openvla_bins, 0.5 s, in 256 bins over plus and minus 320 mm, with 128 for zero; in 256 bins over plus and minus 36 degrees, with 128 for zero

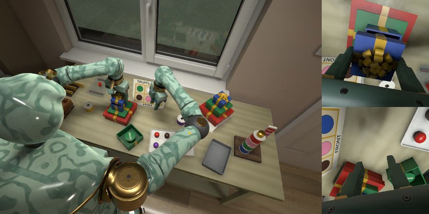R -36 -12 915, -24 65 72, 41 74 -53, 40. L -225 -52 913, -6 62 78, -94 -30 16, 70. Base. Camera 853, 6 -61 -79

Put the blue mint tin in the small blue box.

128 128 128 127 127 129 93 128 128 128 128 128 128 159 128 128 128
